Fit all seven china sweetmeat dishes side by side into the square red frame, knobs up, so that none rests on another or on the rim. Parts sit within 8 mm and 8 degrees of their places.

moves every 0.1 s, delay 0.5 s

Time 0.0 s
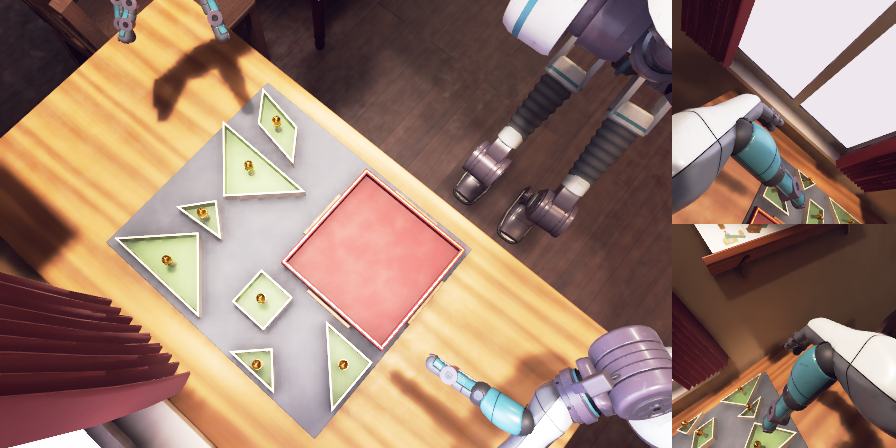C575 R441679373500561421400496498119t521486652i530630654m506630655e520719492 L533685233413542525515474595119t521513652i530370654m506370654e673726223

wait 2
L500501500
R500501500e502498501 Le502498502
Re504496503
Re504495502 Le505495503
Re504496502 Le505496503
Re504494502 L500501499e506494504
Re506493503 Le506494505
Re506492503 Le507492505
Re507491503 Le507492505
R500501500e507490503 Le508491506
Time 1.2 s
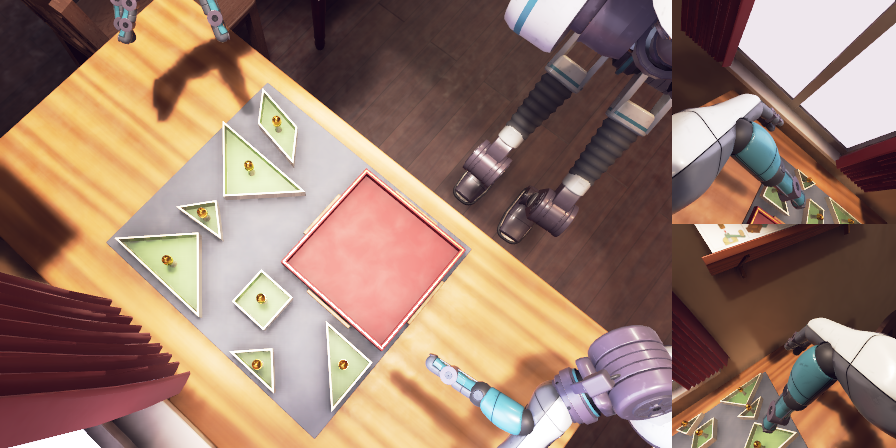C575 R441679373500561421400496498119t521486652i530630654m506630655e521718493 L533685233413542525515474595119t521513652i530370654m506370654e674725224

Re508490504 L500501500e508490506
Re508490503 Le508490506
Re508490503 Le508490507
Re508488503 Le509488507
Re508488503 Le509488507
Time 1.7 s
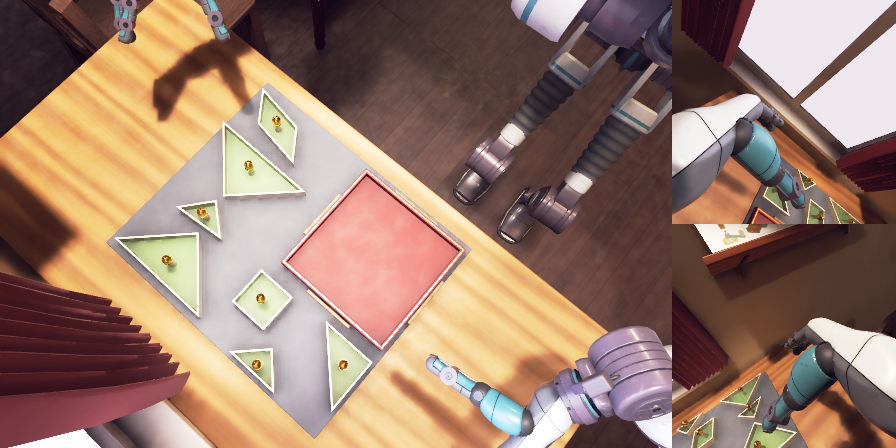C575 R441679372500561421400496497119t521486652i530630654m506630655e525713494 L533686233413542525515474595119t521513652i530370654m506370654e678721227

Re508489503 Le509488507
Re508489503 L500501500e508488507
Re508488502 L500501500e508487507
R500501500e508488502 Le508487507
R501501500e508488502 Le508486507
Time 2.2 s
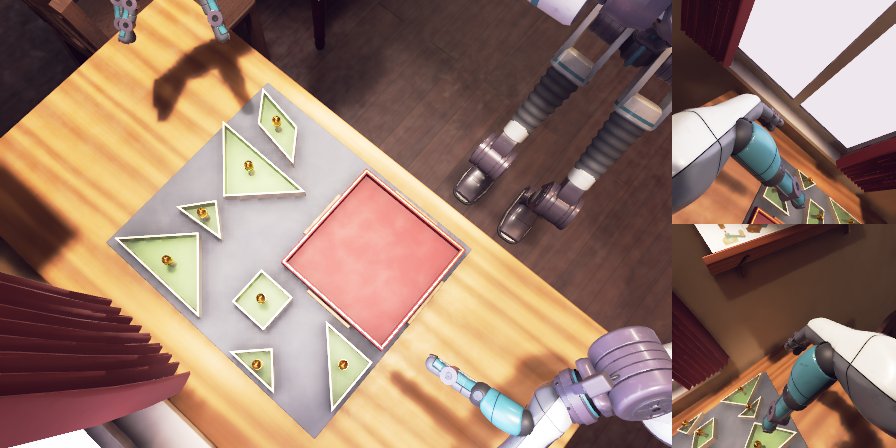C575 R441679372500561421400496497119t521486652i530630654m506630655e529707496 L533686233413542525515474595119t521513652i530370654m506370654e683715230

Re508488502 Le508486507
Re508488502 Le507486508
Re508487501 Le507485508
Re508487501 Le508484508
Re507486501 Le508483508
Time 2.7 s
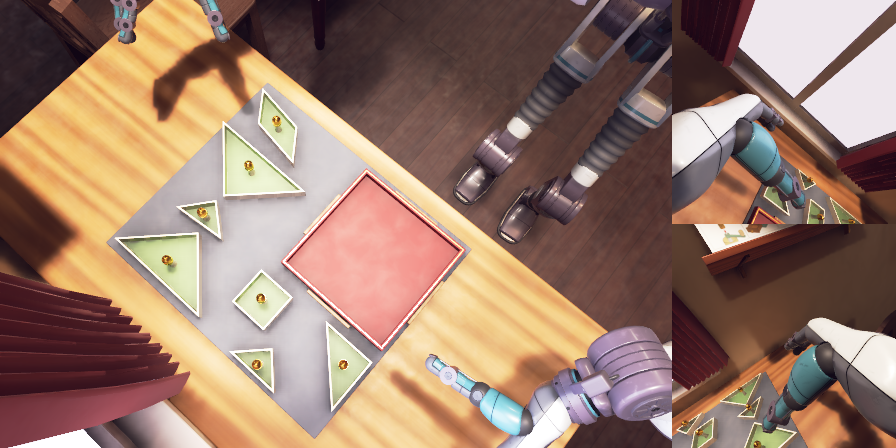C575 R441679372500561421400496497119t521486652i530630654m506630655e532703497 L533686233413542525515474595119t521513652i530370654m506370654e686710233

Re507487501 Le507483509
Re507487501 Le507483509
R500500500e507487501 Le507482509
R500499500e507486501 Le507482510
Re506488500 Le506483509
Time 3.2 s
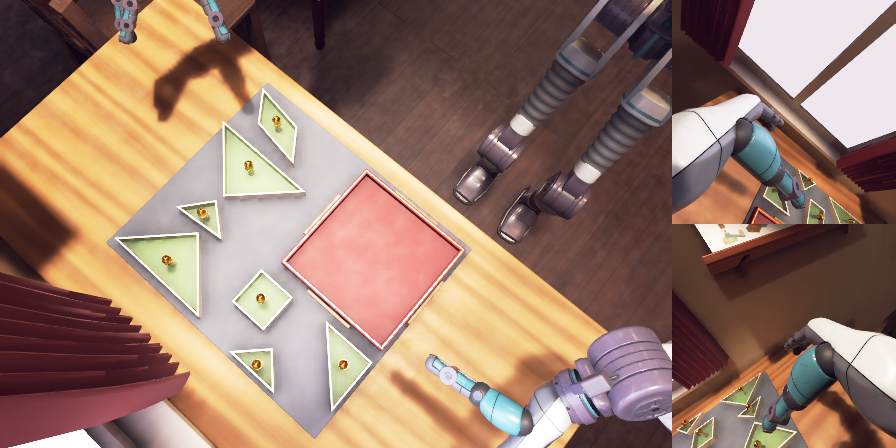C575 R441679373500561421400496497119t521486652i530630654m506630655e536695498 L533686233413542525515474595119t521513652i530370654m506370654e691701238

Re505491500 L501500500e504486507
Re504493500 L501501500e503489506
R500499500e503494500 L500497500e502491505
R500497500e502495500 Le501491504
Re502497500
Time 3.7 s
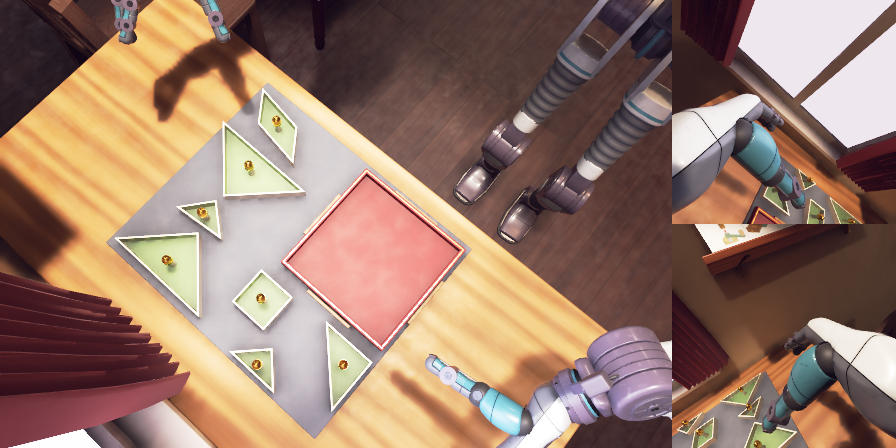C575 R441679373500561421400496498119t521486652i530630654m506630655e539690498 L533686233413542525515474595119t521513652i530370654m506370654e694693241

L500498500
hold
L500499500
hold
hold
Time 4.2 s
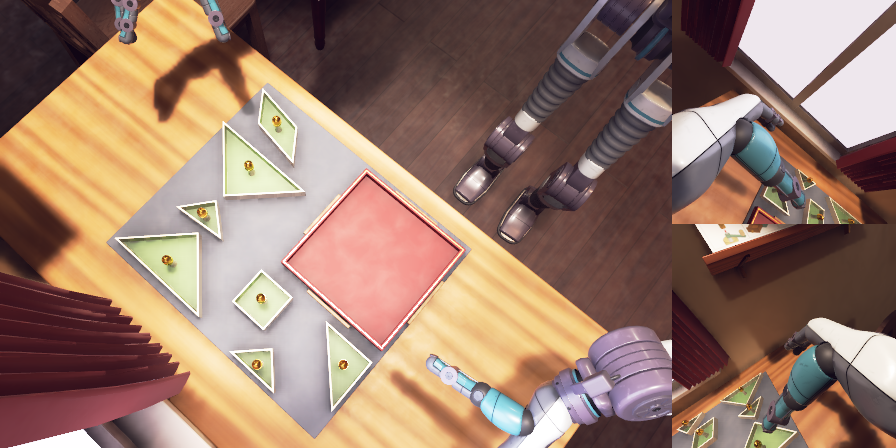C575 R441679373500562421400496498119t521486652i530630654m506630655e541686498 L533686233413542525515474595119t521513652i530370654m506370654e696688244

hold
hold
Ri499500500m500495500
Ri496500500m500471496
Ri494500499m501438475
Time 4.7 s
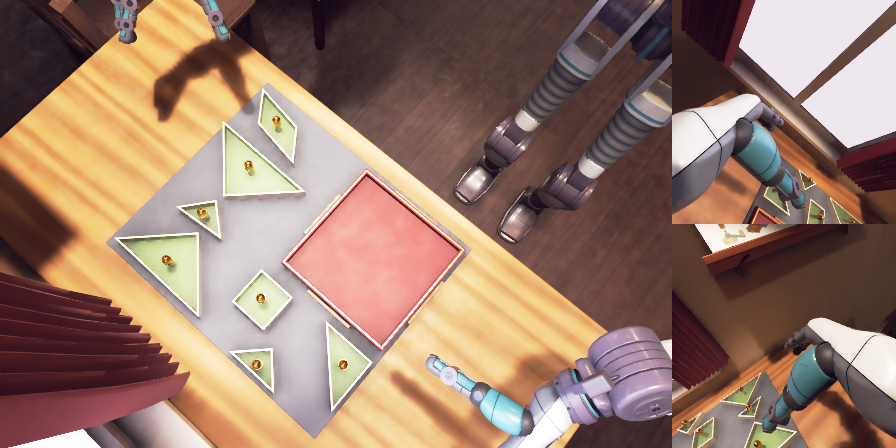C575 R441679373500562421400496498119t521486652i530630654m506630655e542686498 L533686233413542525515474595119t521513652i530370654m506370654e696687245

Ri493500499m502437452
Rm502459448
Rm502484468
hold
Rm501498493
Rm500499494
hold
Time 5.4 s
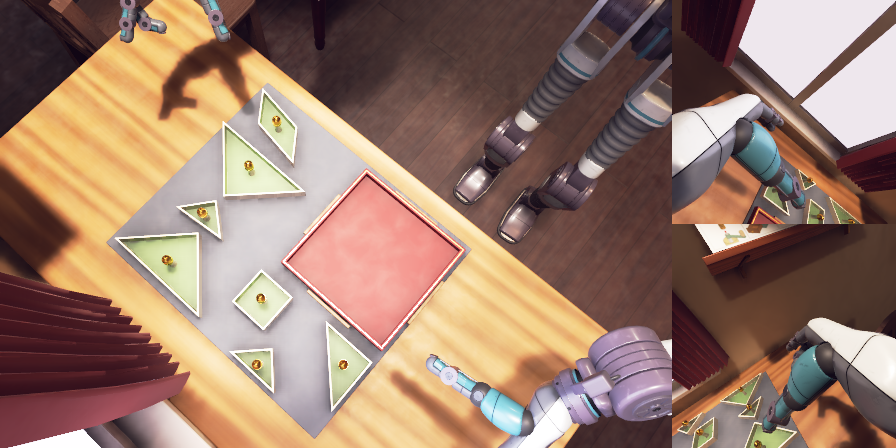C575 R441679373500562421400496498089t521486652i523629653m507563619e542686498 L534685233413542525515474595119t521513652i530370654m506370654e696687245

hold
hold
R504506494501498500500t500503501i500489502 L506492495
R508513487503496500500t500507501i500486502 L514484489
R511516483504494500500t500510501i500485501 L522475481
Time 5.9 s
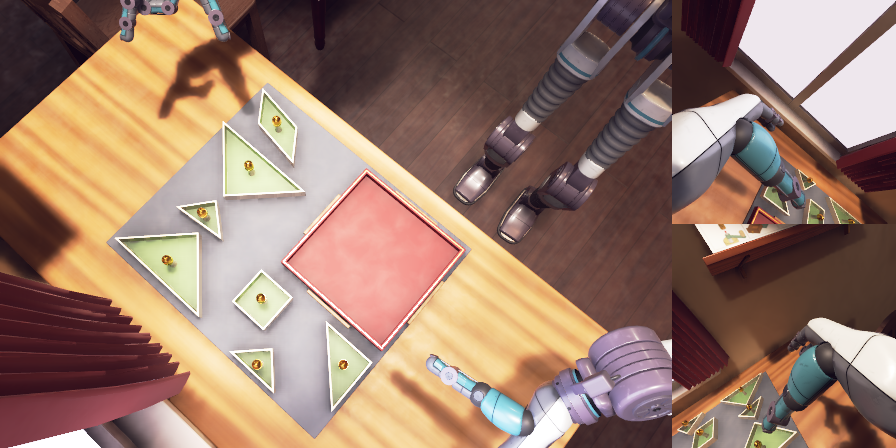C575 R441679373499562421400496498085t521486652i522630653m509555594e542686498 L533685233413542525515474595119t521513652i530370654m506370654e696687245

R512517482505493500500t500511500i500488500 L526471478
R511518482506492500500t500510500i500489500 L525470479
R511518482507491500500t500510500i500489500 L522475483
R510518482508490501500t500510500i500489500e482477500 L516481487
R510518482508490501500t500511500i500489500 L512485490
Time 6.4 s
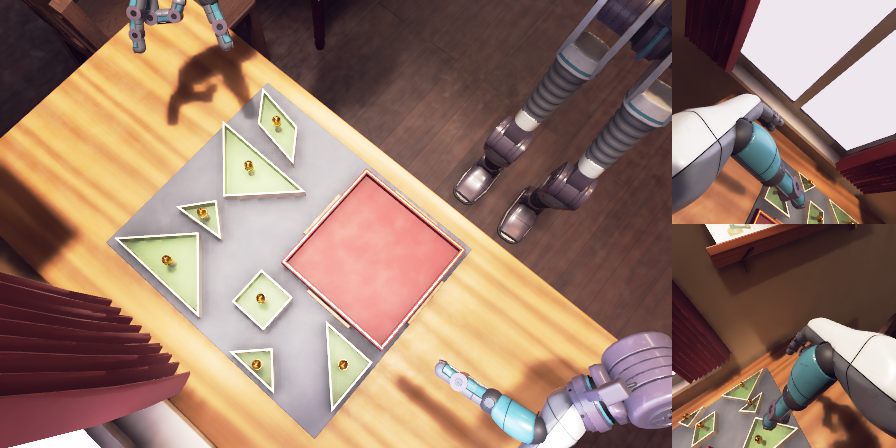C575 R443682369502563423400496494074t522491653i522618654m508554593e541685498 L537681230413542525515474595119t521514652i530370654m506370654e698685244

R510518482508490501500t500512500i500489500 L506492494
R511519482508489501500t500512500i501489500
R511518482508489502500t500511500i501489500 L500500500
R510518482507489502500t500510500i501494500
R510519483507490502500t500510500i500496500
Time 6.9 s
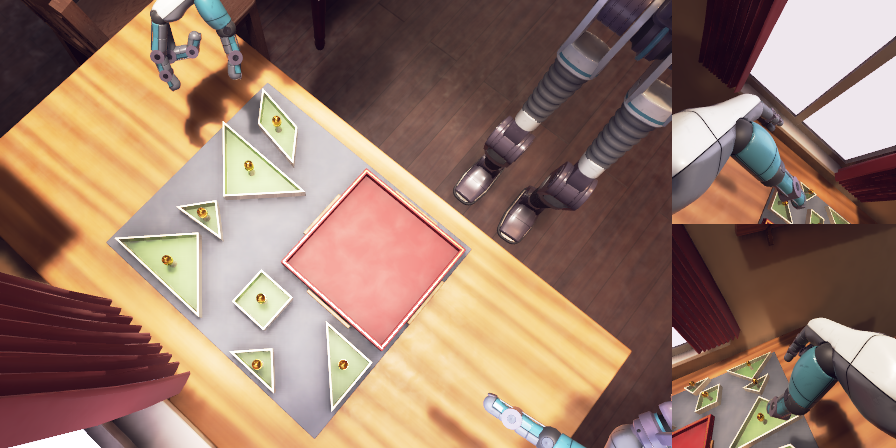C575 R450693359514573433403497477047t522509653i522598654m508554593e532675497 L548668221413542525515474595119t521514652i530370654m506370654e709674240

R510518483507490503500t500510500i500497500e478473489
R511519483507490503500t500501500e479474489
R511520484506491503500t501512497i502484496m500500498e481480486
R510521485505492502500t500501500i500499500m500500501
R509520486504493503500t500503501m500500501
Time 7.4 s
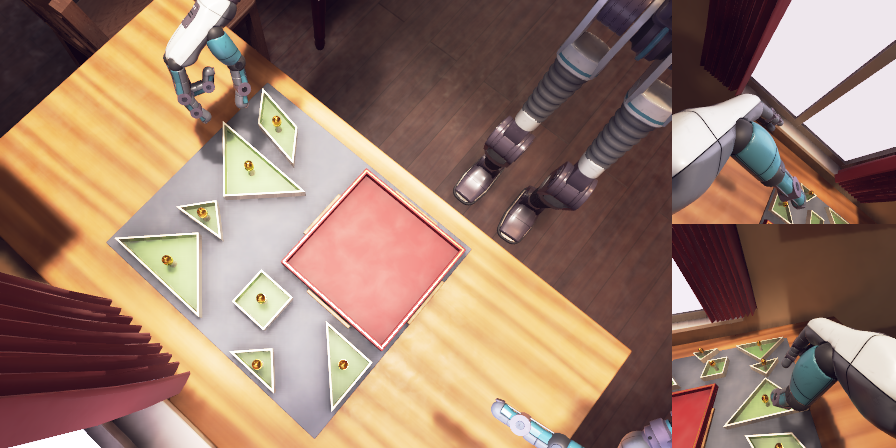C575 R456703351523582447409499459024t521525653i523585655m508554593e521663493 L549668220413542525515474595119t521514652i530370654m506370654e710673240

R508518489503495502500t500507499i500496499m500500499
R506514492502497501500t500499501i500503501m500501500
R502507495t500499500m500500501
Rm500500501
Ri499502500
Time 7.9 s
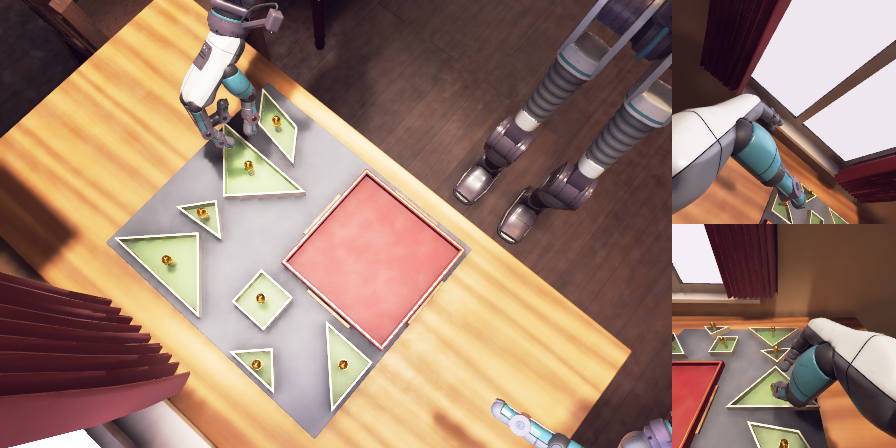C575 R460712344526588459416500446011t522534652i524577653m508554592e513656487 L549668220413542525515474595119t521514652i530370654m506370654e710673240

hold
R501500500
hold
R500500500
hold
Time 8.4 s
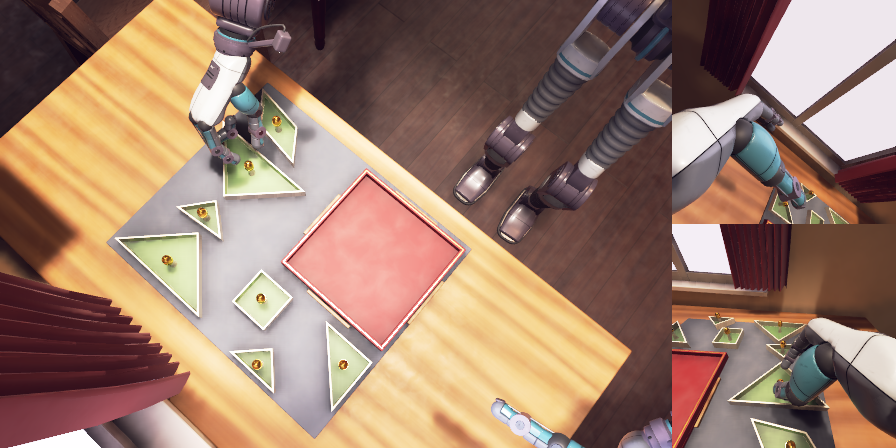C575 R462718341526589463418500443014t522534653i523582655m508554593e512662484 L549668220413542525515474595119t521514652i530370654m506370654e710673240

R500501500
R499509497500500501500
R499518494
R499524494
R499524495
R499520497500500501500
R500515499
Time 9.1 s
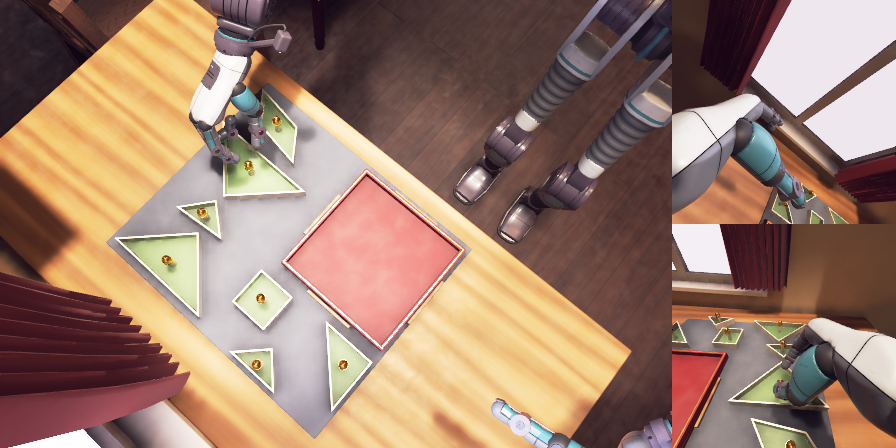C575 R462719341526589463418500443014t522534653i523582655m509554593e513663483 L549668220413542525515474595119t521514652i530370654m506370654e710673240

R501508500
hold
hold
R499500500
hold
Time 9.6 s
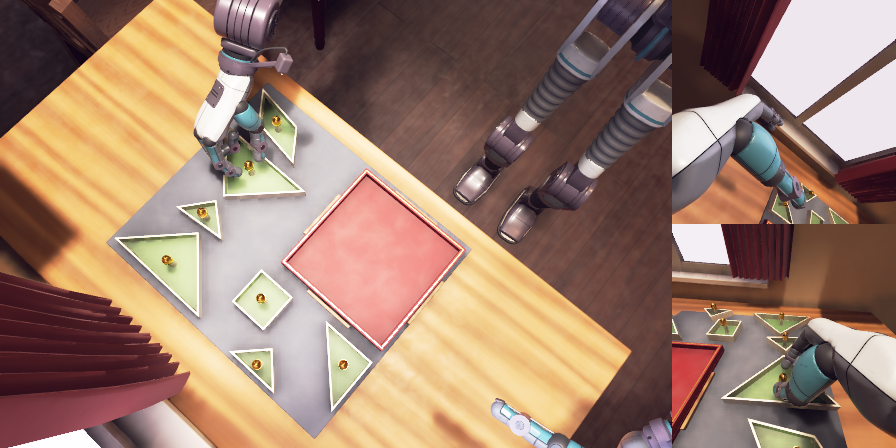C575 R462729339525589463418499443014t522534653i523582655m509554593e514671480 L549668220413542525515474595119t521514652i530370654m506370654e710673240

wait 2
R500501501t500502500i500498500
R499502501t500503500
Rt500501500i500500501
R499501500t499503500i500498500
Rt500504500i501495500
Rt500504500i501494500
Rt500504500i501495500
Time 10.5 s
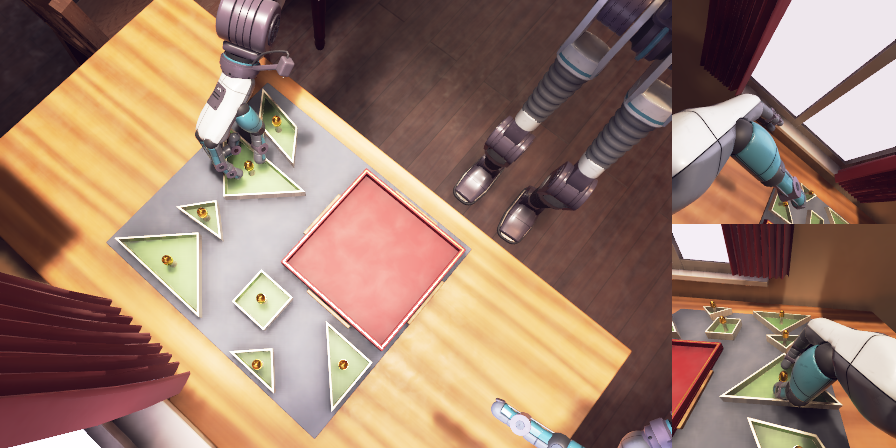C575 R462730339525589463418499443014t522534653i523582655m509554593e515672480 L549668220413542525515474595119t521514652i530370654m506370654e710673240

Rt500499500i500495500
Ri500495500
Ri500497500
Rt500505499i500496498m500500499
Rt500509498i501494497m500500496
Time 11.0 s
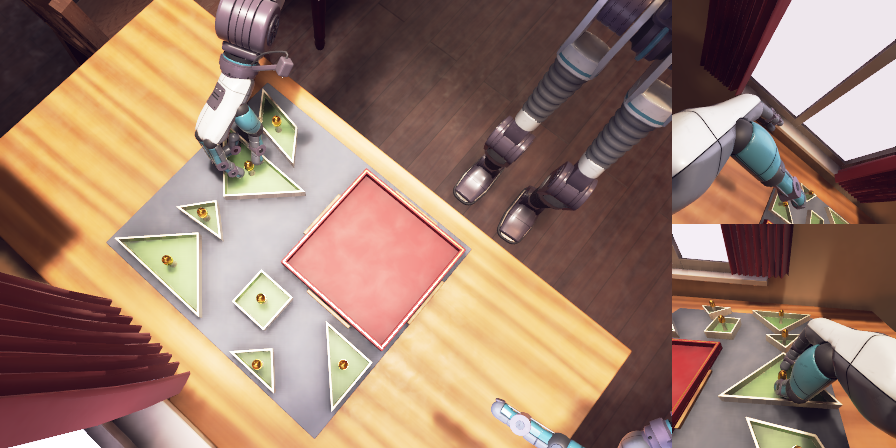C575 R461731339525589463418499443006t522539653i524576655m509554593e515672480 L549668220413542525515474595119t521514652i530370654m506370654e710673240

Rt501507499i501495498
Rm500500496
Rm500500496
Rm500500496
Ri501494498m500500496
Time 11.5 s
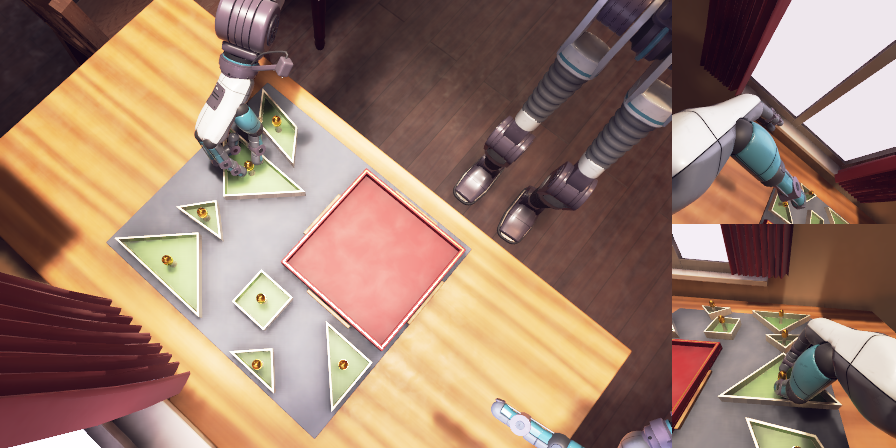C575 R461731339525589463418499443005t521538653i524573655m509554593e515672480 L549668220413542525515474595119t521514652i530370654m506370654e710673240

Rt500506498m500500496
Ri501493498m500500496
R500499500t500507498m500500496
R500491500
R500481500i501493498m500501498
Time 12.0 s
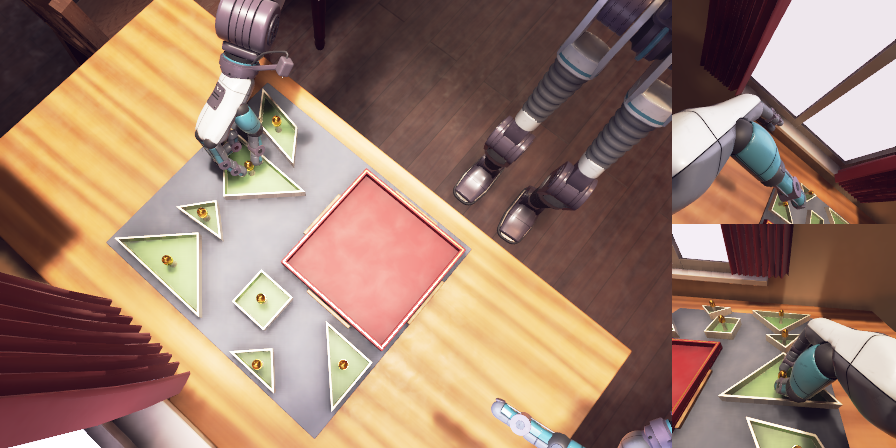C575 R461731339525589463418499443003t522540653i524573655m509555586e515672480 L549668220413542525515474595119t521514652i530370654m506370654e710673240

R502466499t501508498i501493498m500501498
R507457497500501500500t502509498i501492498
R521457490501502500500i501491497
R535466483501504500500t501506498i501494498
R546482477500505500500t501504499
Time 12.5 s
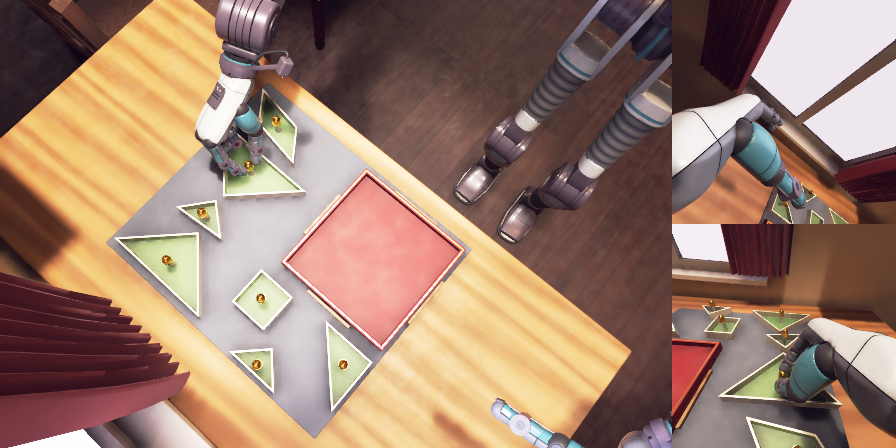C575 R461729339525589463418499443003t521540653i524572654m509555580e514670480 L549668220413542525515474595119t521514652i530370654m506370654e710673240

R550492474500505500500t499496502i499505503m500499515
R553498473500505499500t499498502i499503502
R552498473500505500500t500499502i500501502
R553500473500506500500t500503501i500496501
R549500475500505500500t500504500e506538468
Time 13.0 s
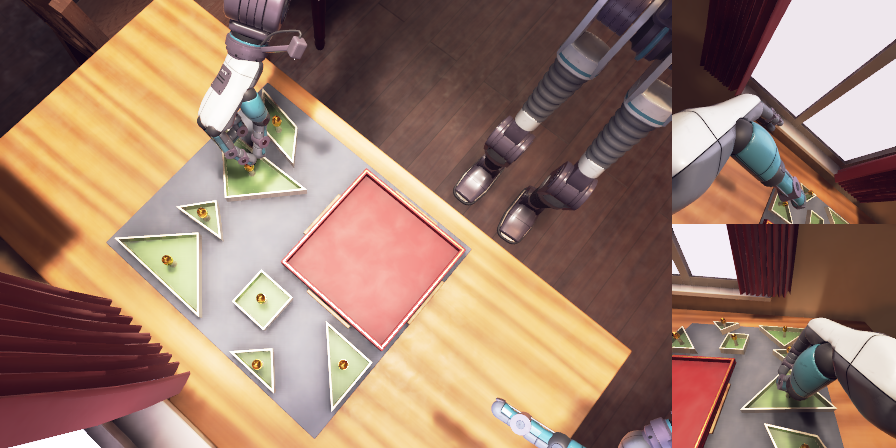C575 R471711334523590462415499447000t522548651i525565652m509556578e512668480 L549668220413542525515474595119t521514652i530370654m506370654e710673240

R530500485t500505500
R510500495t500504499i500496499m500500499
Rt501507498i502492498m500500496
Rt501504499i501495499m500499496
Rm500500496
